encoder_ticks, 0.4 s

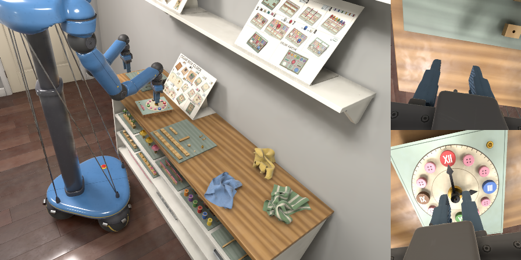R joints -37 21 80 0 -101 29, 467 78 870, 0 0 -100, 14 -99 0, 20. L joints 45 1 113 1 -110 -31, 336 472 904, 6 4 -100, 25 -97 -3, 44. Torso joints 730. Base. Camera 117 -1449 1862, 31 73 -61, 94 -32 10
1626,2292,2953,2050,898,2379,20,2565,2056,3338,2056,798,1700,44,730,0,0,2048

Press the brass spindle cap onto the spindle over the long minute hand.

1720,2268,3024,2050,852,2286,25,2565,2056,3338,2056,798,1701,44,730,0,0,2048
